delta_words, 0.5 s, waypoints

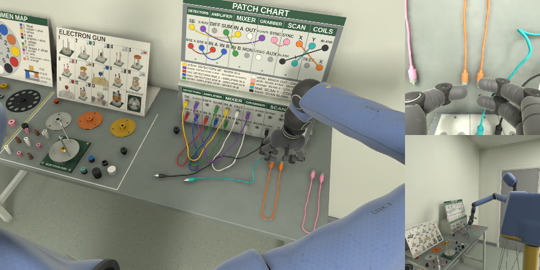R 272 935 705, 0 98 18, -96 -6 28, 14, tips 0 -19 158, 15 18 160, -15 18 160. Base. Camera 1843, 0 75 66, 100 0 0

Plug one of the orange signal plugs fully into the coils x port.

R right 14 down 42 near 5 tipleft 1 close 1t500500500i500500500m500500500 B500500500
